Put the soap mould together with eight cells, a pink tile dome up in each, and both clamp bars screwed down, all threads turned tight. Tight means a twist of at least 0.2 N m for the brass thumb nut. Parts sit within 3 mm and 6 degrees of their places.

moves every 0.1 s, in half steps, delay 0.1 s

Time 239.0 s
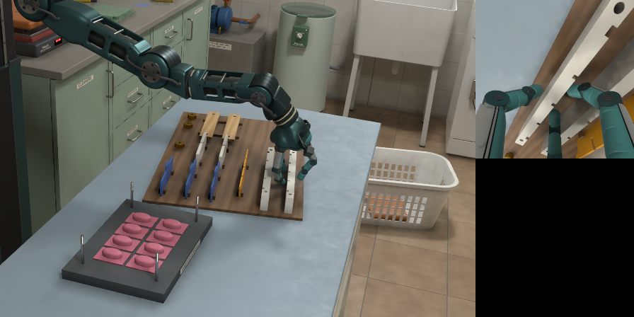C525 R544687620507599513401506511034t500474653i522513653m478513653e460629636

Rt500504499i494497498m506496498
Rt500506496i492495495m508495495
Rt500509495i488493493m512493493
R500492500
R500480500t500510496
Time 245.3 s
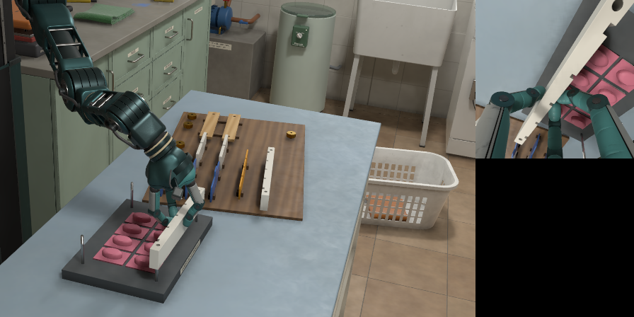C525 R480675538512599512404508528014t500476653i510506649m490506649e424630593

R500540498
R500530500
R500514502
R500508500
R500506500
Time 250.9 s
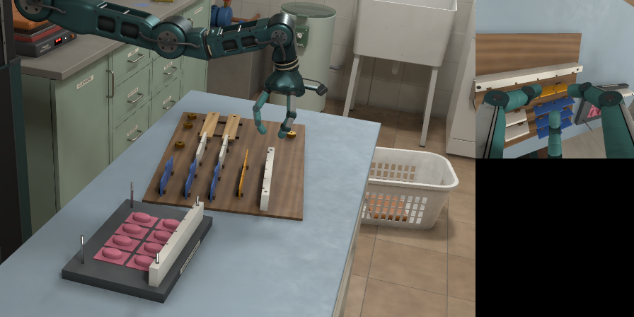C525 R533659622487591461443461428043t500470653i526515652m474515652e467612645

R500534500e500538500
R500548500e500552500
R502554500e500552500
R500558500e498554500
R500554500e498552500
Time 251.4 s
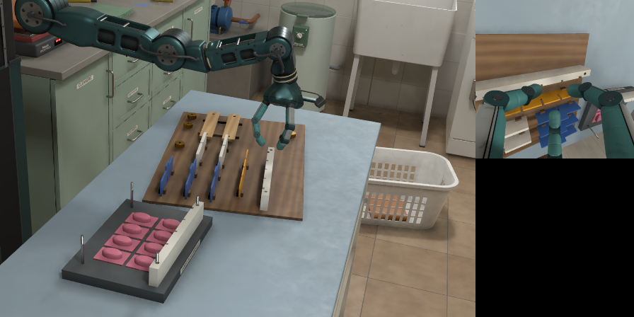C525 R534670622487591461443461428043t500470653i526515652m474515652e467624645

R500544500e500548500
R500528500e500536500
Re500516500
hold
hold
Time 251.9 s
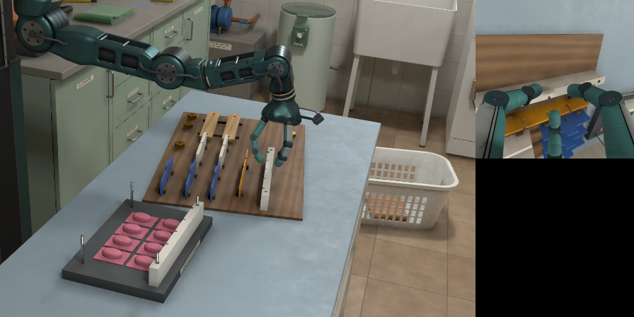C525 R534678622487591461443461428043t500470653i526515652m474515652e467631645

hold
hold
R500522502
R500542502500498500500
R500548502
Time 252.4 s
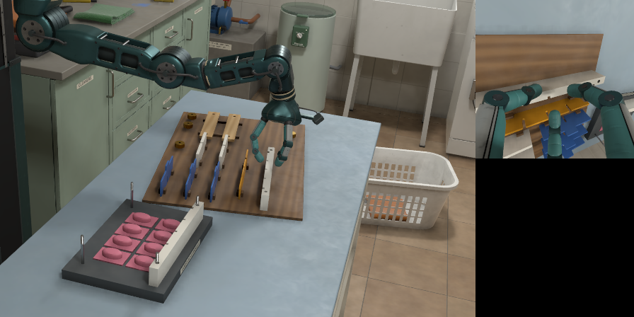C525 R533681622487591461443461428043t500470653i526515652m474515652e467633645

R500540500
R500524500
hold
hold
hold
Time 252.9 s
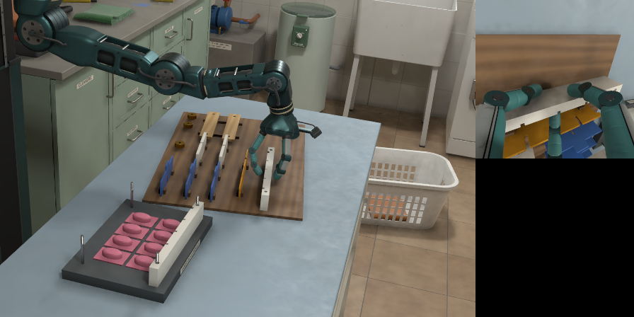C525 R533688622488591461443461428043t500470653i526515652m474515652e466636645

Rt500506500i496497500m504498500
Rt500512500i491495500m509495500
Ri490494500m510494500
Rt500503499i496498499m504498499
Rt500505497i493496496m508496496
Rt500505497i493496496m508495496
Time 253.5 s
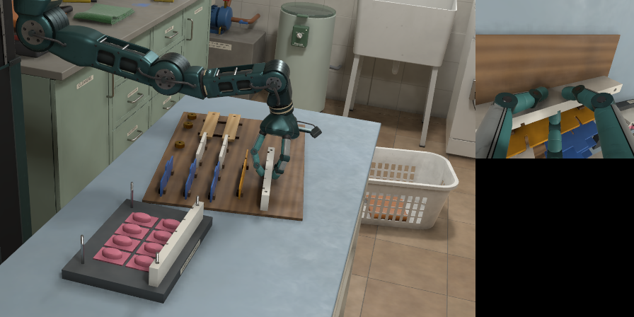C525 R533688622488591461443461427026t500479652i518510652m481511653e466636645

R502494500
R500482500t500505498
R500462500
R498442500
R500422502i495497498m509495496
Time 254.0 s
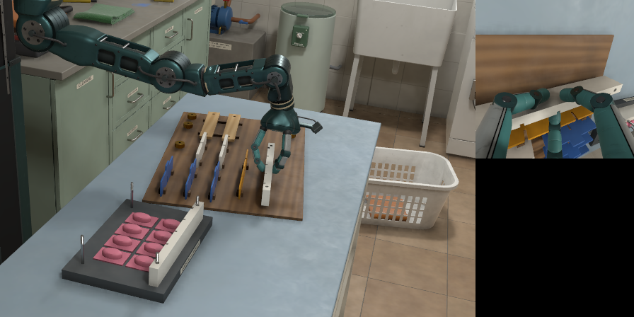C525 R534683622488591461443461427021t500483651i515509650m481511652e467634645

R500410502t500504498i494497497m510494495
R499410502t500505498i493496497m512493495
R498420500t500506497i493496496m512493494
R498444500t500506498
R500472500t500505498
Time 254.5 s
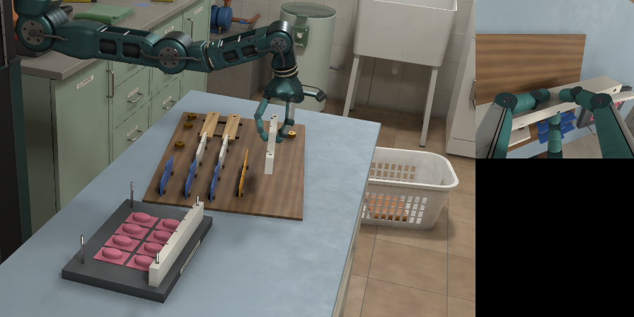C525 R534662622488591461443461427020t500484650i514508650m481511652e468622645

hold
R500500500
hold
hold
R498496500
R500486500e499486502
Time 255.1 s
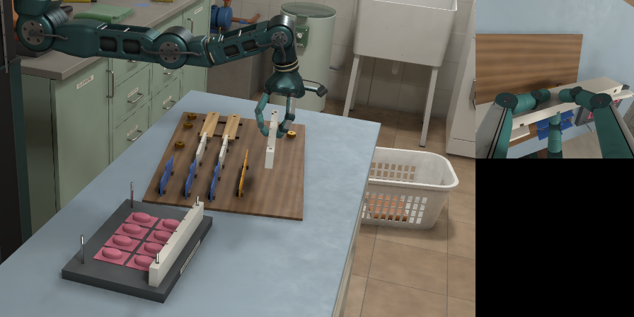C525 R534660622488591461443461427019t500484650i514508650m481511652e468618645

R500470500e500468500
R500456500e499454502
R498446500e500448500
R498438500e500440500
R500440500e500442500
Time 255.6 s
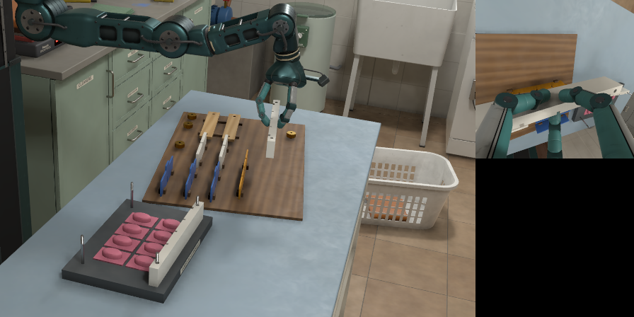C525 R534652622488591461443461427019t500484650i513508650m481511652e468610645

R500448500e500448502
R500454500e500454502
R500456500e500456502
R500456500e500458502
R498454500e500456502
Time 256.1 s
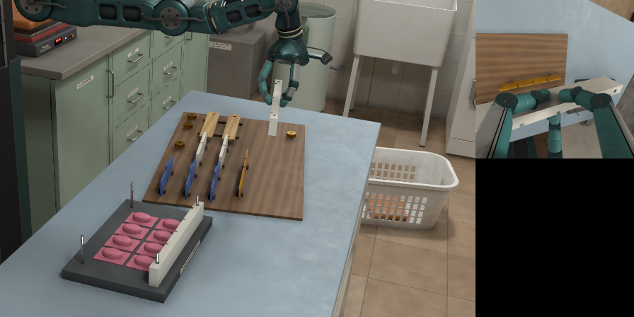C525 R534638622488591461443461427019t500484650i513508650m481511652e468595645

R498454500e500456502
R500462500e500464502
R500478500
R500492500
hold
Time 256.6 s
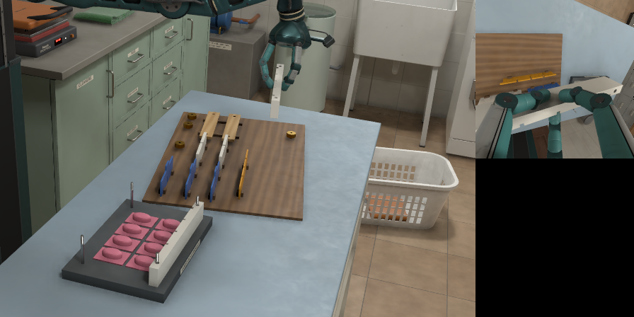C525 R534629622488591461443461427019t500484650i513508650m481511652e468587645

hold
hold
hold
B493500500
B481500501
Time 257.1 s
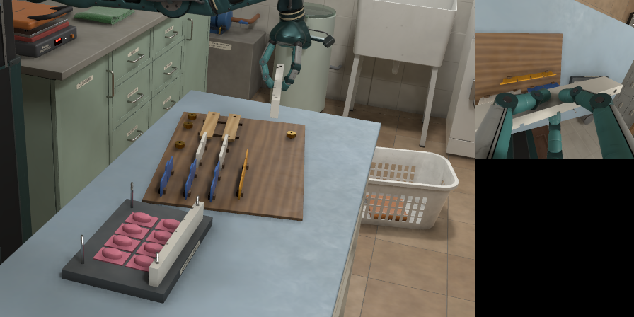C525 R534629622488591461443461427019t500484650i513508650m481511652e468587645

B470500501
B471500501
B483500501
hold
R516510496
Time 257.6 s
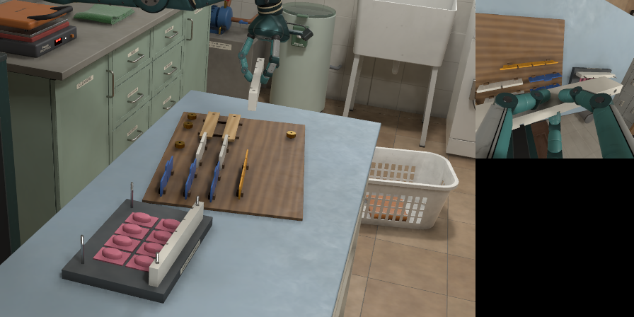C525 R521627627489591460443461427019t500484650i513508650m481511652e458587648

hold
hold
hold
hold
hold
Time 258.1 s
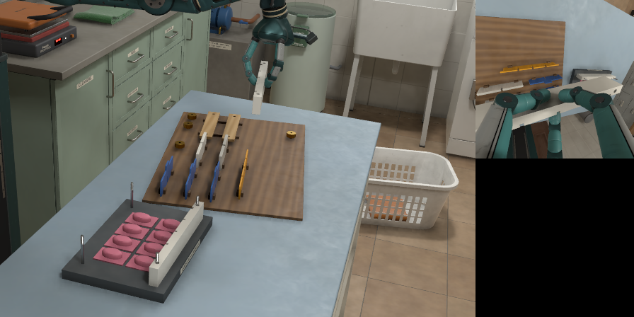C525 R523629626488591461444461427019t500484650i513508650m481511652e458587648

hold
hold
hold
R496498483500486492500t500506497i491495496m514492493
R496500460500468482500t500509495i488493493m518490490
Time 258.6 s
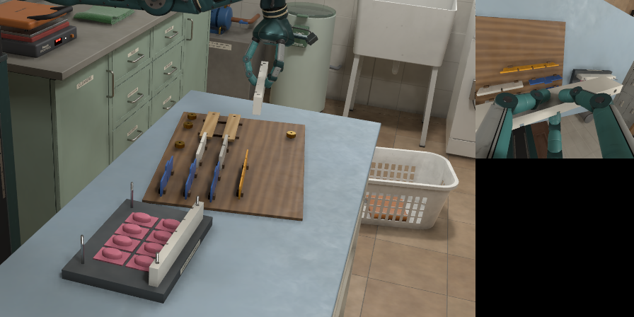C525 R524629626488591461444461427019t500484650i513508650m481511652e458587648

R495508431496452474500t500510495
R498510416488442470500i488493493m519489490
R493512407480438468500
R488510408470438470500
R481510408461440475500
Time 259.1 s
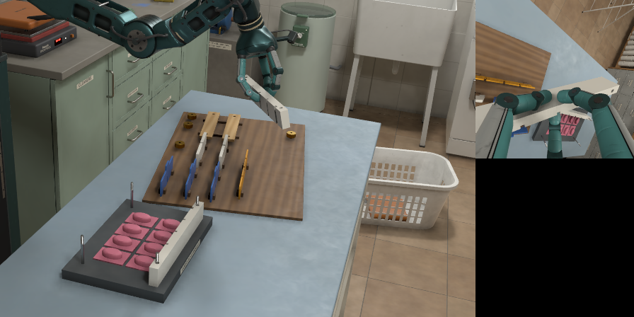C525 R524632604535582455478461411016t500486649i511506649m481511652e449615635

R479510408454444481500
R474514405445448487500
R470514404440452492500
R460514405436456501500
R452512405434462508500
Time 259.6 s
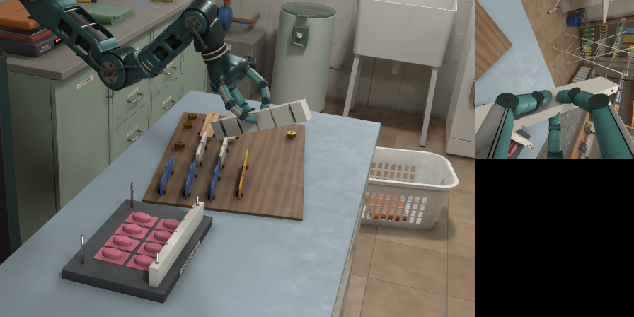C525 R517634579566553446509424436016t500487649i511506649m481511652e436631626

R442512409434466518500
R435512413437468528500
R428510419443470537500
R422512425449472544500
R415510432455470552500
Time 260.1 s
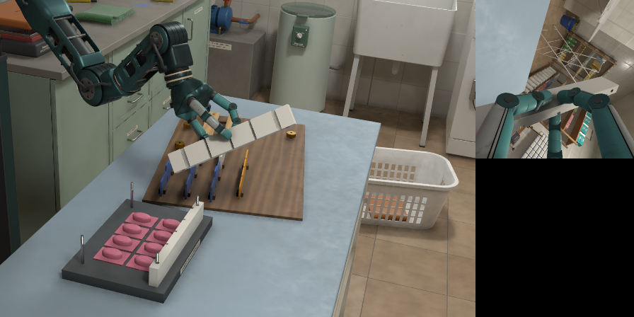C525 R502637558571541443539409485016t500487649i511506649m481511652e428637622

R409508440463468557500
R405506449474464560500
R403506456482462562500
R403508464491456562500
R405510474500452558500
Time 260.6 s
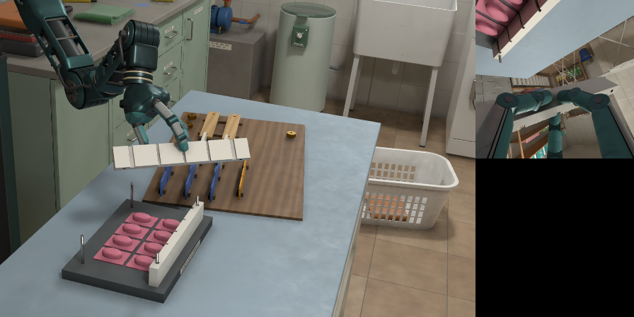C525 R478640545563562452577441525016t500487649i511506649m481511652e421637615

R405516482509448553500
R408524488516446550500
R414540495527444543500
R422554503536446538500
R435572512547454534500
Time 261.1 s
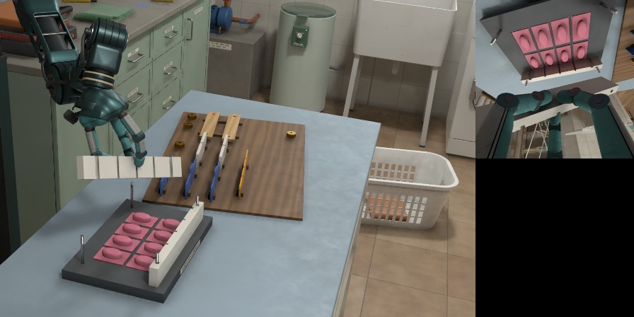C525 R454648542544589490576469557016t500487649i511506649m480511652e414631604

R449580519553464530500
R468572520547476525500
R482556517536486520500
R493530512519494512500
hold
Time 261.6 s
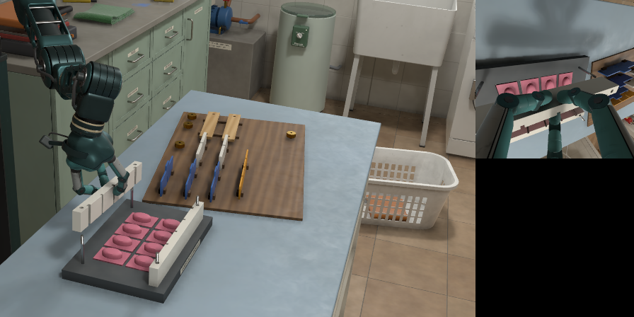C525 R443666547520591536568461562016t500487649i511506649m480511652e412619595

hold
hold
R500500500
hold
R498500500500500498500
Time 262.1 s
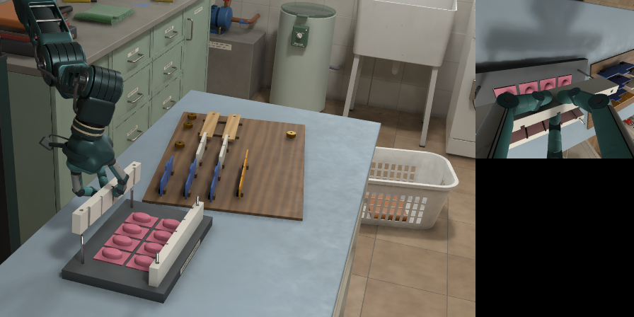C525 R443666547519591536569461562016t500487649i511506649m480511652e413617595

R498504500503498495500
R496508499508496492500
R498506499
R498506499
R500508500
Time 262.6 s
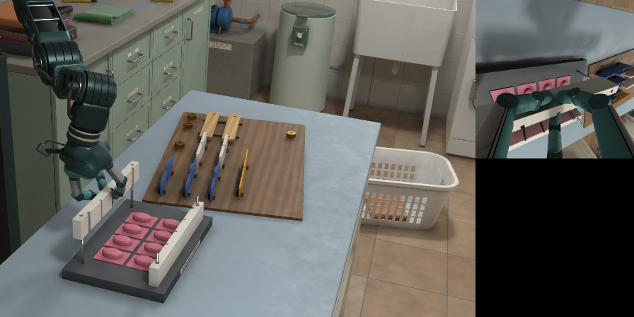C525 R442668547522589540566456561016t500487649i511506649m480511652e411616594

R500510500
R500508502
R500502500
hold
hold
R500508500
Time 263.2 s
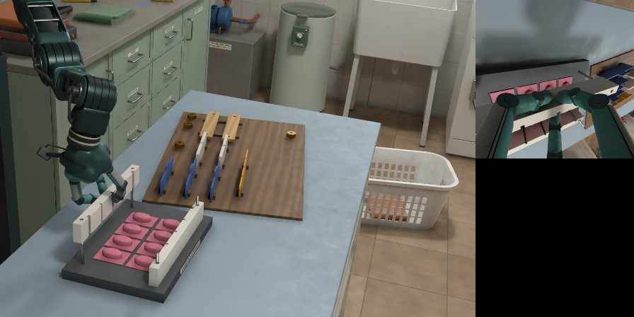C525 R443670547522589540566457561016t500487649i511506649m480511652e411617594

R500516500
R500520500
R500518500
R500510500
hold
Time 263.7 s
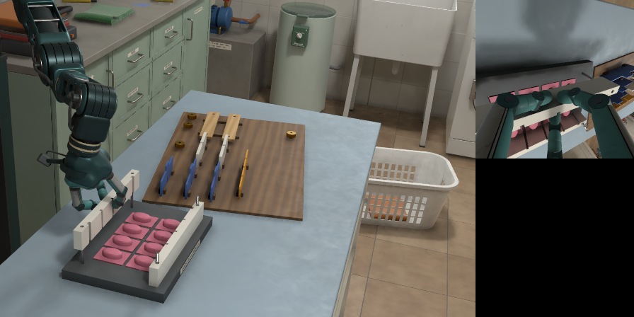C525 R443674547522589540566456561016t500487649i511506649m480511652e411617594

hold
R500498500494500501500
R498498500492500502500
R500498502492500502500
hold
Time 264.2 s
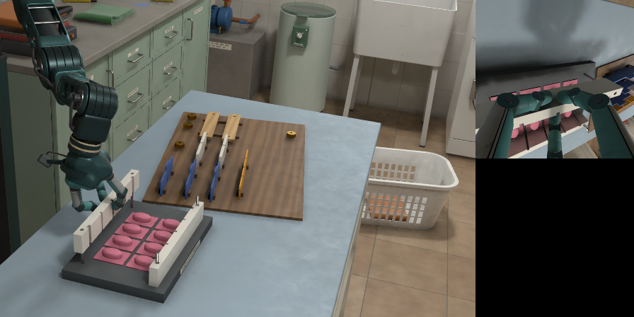C525 R443674547521590537566459563016t500487649i511506649m480511652e411620595

R502498501
R499498502
hold
R498498500
R500500500
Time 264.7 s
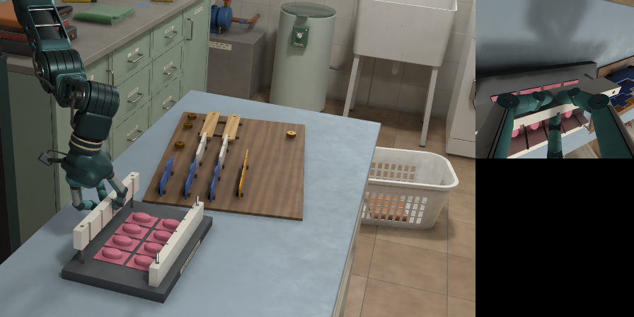C525 R442674548521591535566460563015t500487649i511506649m480511653e411622596

R500502500
hold
R500500500
hold
hold
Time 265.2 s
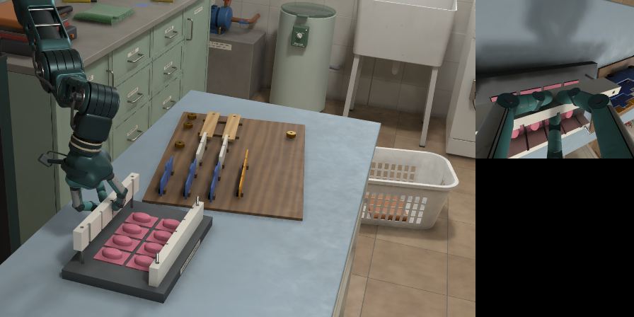C525 R443674547521591536566460563015t500487649i511506649m480511653e411621596

R500514500501500498500
R500530500
R498540500
R500538500
R500528500
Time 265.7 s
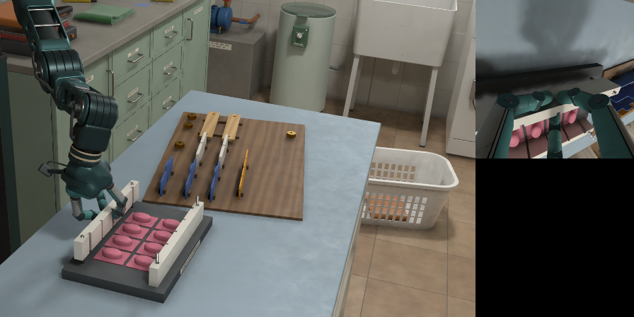C525 R443682548522591536566459563015t500487649i510506649m480511653e411622596

R500514500
R498508500
R498506500
R500504500
hold
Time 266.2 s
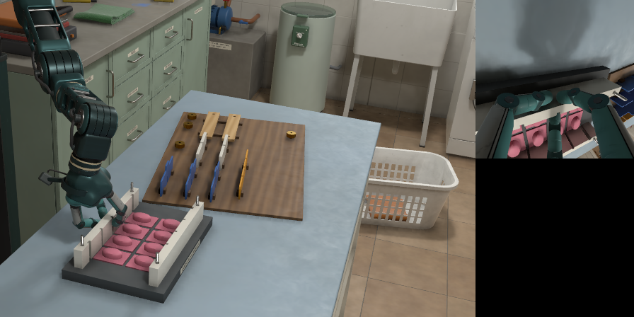C525 R442684548522591536566459563015t500487649i511506649m480511653e411622596

hold
Rt500506497i491495494
Rt500501499i495497497m514492492
R500502500t500493502i505503501m505497497
Rt500487504i511506504m498501500
Rt500487504i513507504m497502500
Rt500489503i511507504
Rt500497500i505503501
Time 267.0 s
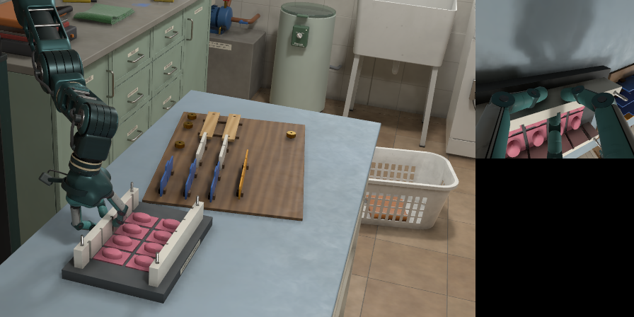C525 R443685548522591536566459563033t500475653i520512652m478513652e411622596

Ri501501500
R500498500
R500486500
R500472500
R500464500m501500500
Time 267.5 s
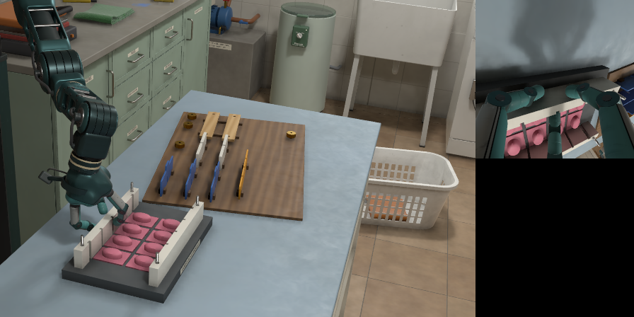C525 R442683547522591536566459563037t500474652i523513652m477513652e411622596

R500464500
R500476500
R500492502502500500500
hold
R500500500
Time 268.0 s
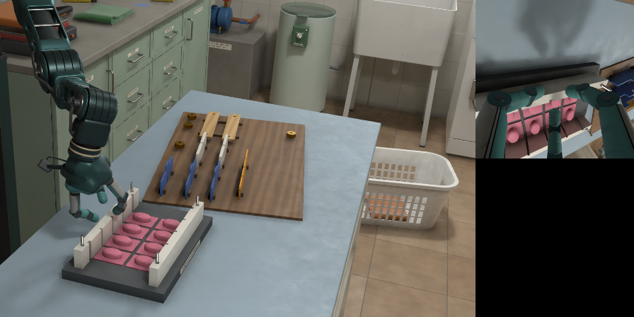C525 R442677548522590537566459563036t500474652i523513652m477513652e411622596

R502498501t500502500i498499500m502499500
R518490516498494500500i497498499m503498499
R539482534494486501500t500507498i491495497m509495497
R564482558493478504500t500501500i499499500m501500500
R578484575493472504500t500505498i494496498m506496498
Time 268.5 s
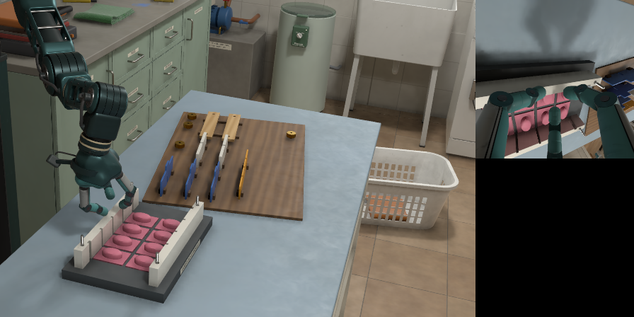C525 R449674554518592535561461569025t500478651i518510651m483510651e415625601

R583490586491468504500t500498501i503501502m497502502
R580494591491466504500
R573496595490468502500
R570496598490468502500
R564498600490466502500
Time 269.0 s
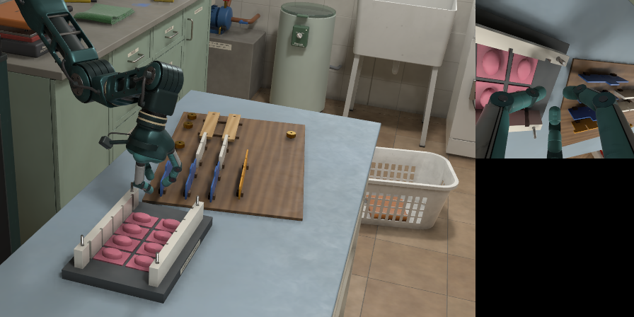C525 R467673575507595531541469586029t500477652i520511652m481511652e425632614

R560498602490466502500
R556498608490466500500
R550500609490466500500
R544500611490466500500
R541500614492466500500
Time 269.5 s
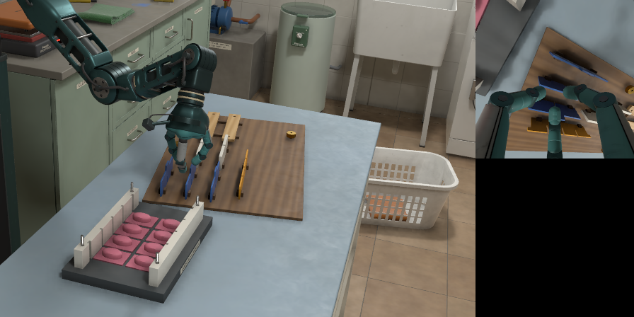C525 R482672602497598522514479597030t500477652i520512653m480511652e432640632

R533502615492466500500
R527504617490466500500
R519504617490464500500
R515506618490464500500
R509510617489464499500
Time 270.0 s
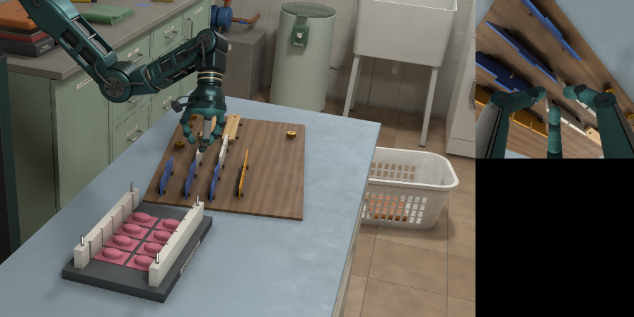C525 R489673632492599510482488598030t500477652i520512653m480511653e434646652

R503516613489466499500
R500524591493472498500
R497528563496482499500
R497522530498490500500
hold
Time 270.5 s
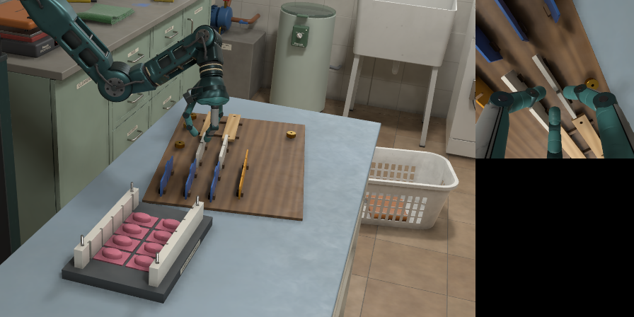C525 R489678654491600500459496591030t500477652i520512653m480511653e430651667

R500502500502500500500
hold
R500502500
R500518500
R500536498
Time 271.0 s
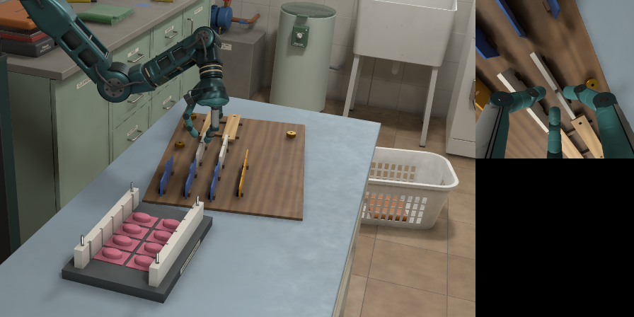C525 R489680655491600501459496591030t500477652i520512653m480511653e429652667

R500542498
R500536500
R500522500
hold
hold
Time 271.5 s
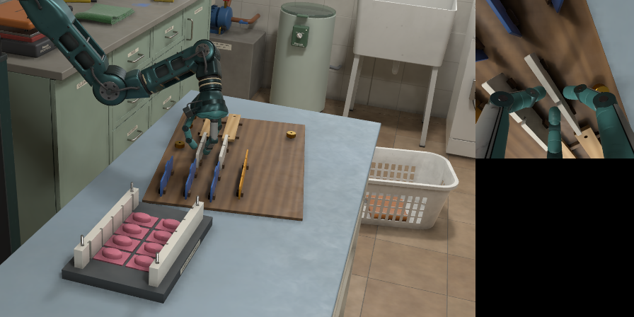C525 R489687655491600501459496591030t500477652i520512653m480511653e426654667

hold
Rt500504500i495497500m504497500
hold
Rt500504500m505497500
Rt500504501i495497500m505497500
Rt500504500i495497500m505497500
Rt500505500i495497500m505497500
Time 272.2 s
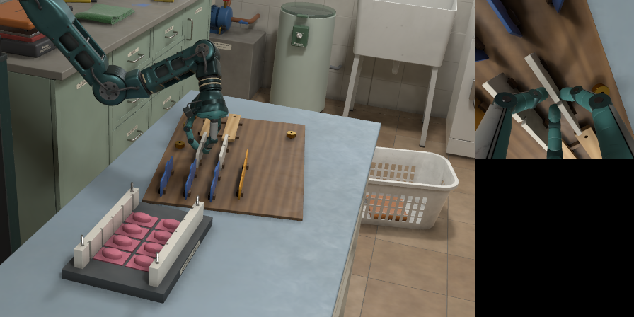C525 R489687655491600501459496591018t500482653i514508653m486508653e426654667

Rt500506500i497498500m505497500
Ri499500499m506497499
Rt500499500m506496499
Rm507496499
Rt500503499i495497498m504498498
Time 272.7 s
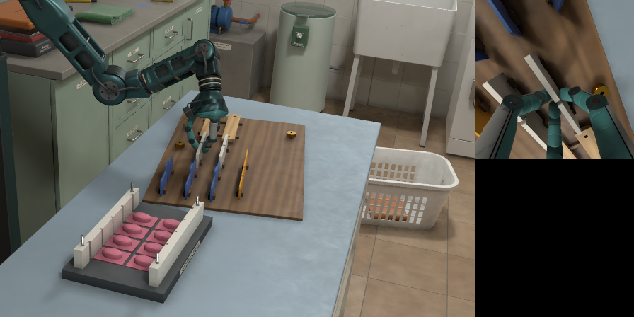C525 R489687655491600501459496591011t500487653i514508654m490506654e426654667

Rt500508497i490494495m507496495
Rt500511496i486492493m510494492
Rm510494493
R500494500
R500484500
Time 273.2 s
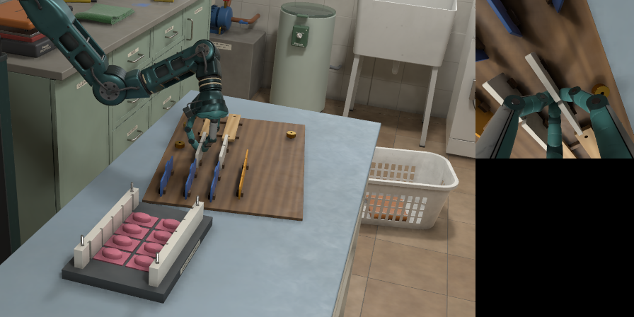C525 R489687655491600501459496591005t500492651i514508653m493504652e426654667

R500462500
R500436500
R500422500
R500424500
R500442500
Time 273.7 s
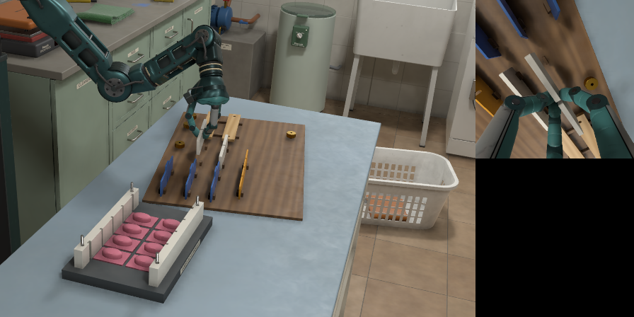C525 R489674655492600501459496591005t500492651i514508653m493504652e432650668

R500472500
hold
hold
hold
B504500500
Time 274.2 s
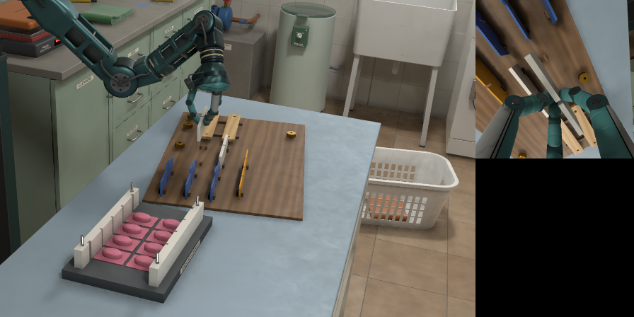C525 R489668655491600501459496591005t500492651i514508653m493504652e433648668

B515500500
B526500499
B529500499
B520500499
R500500500
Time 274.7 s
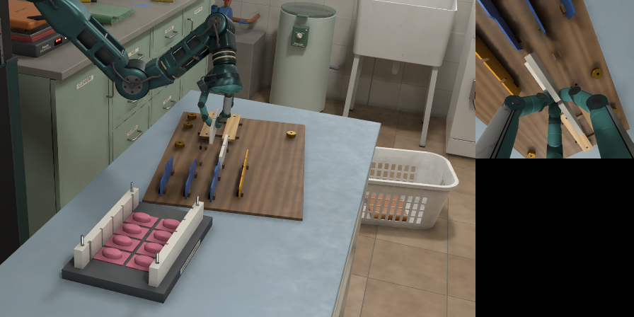C525 R499669652491600501459495591005t500492651i514508653m493504652e441648665

hold
hold
hold
hold
hold
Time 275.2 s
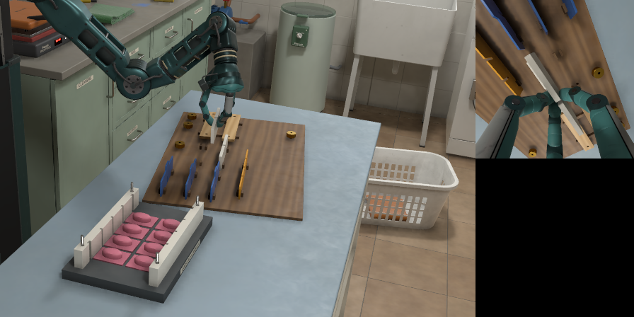C525 R499668652492600501459496591005t500492651i514508653m493504652e443648665

hold
hold
hold
hold
R513490493498508484500t500506497i485491492m511494494
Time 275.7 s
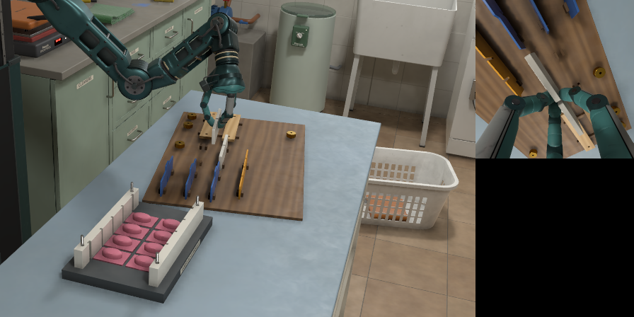C525 R499668652492600501459496591005t500492651i514508653m493504652e443648665

R522478488496516468500t500511494i479488488m516491489
R528472479496528451500i478487487m517490488
R532476473498538443500t500511494
R537484466501544438500m517490488
R538488464505546437500
